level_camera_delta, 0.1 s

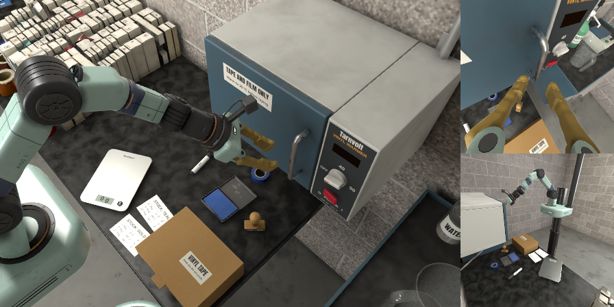R 53 616 462, 76 65 7, 4 6 -100, 34. Camera 1795, -3 80 60, 100 3 0

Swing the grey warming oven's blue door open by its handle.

R509501500495489498500
